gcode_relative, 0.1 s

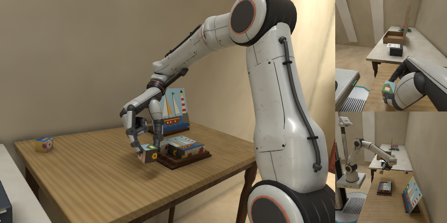R 447 2 103, -52 9 -85, 16 99 1, 17, tips 22 40 176, 22 95 178, 9 62 91, -14 59 81, -31 59 74. Base. Camera -23 416 349, 69 -70 -21, -69 -71 11

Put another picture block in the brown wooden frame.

G91 G1 X1.8 Y-8.0 Z1.6 A0.0 B0.2 C-4.0 S2.8
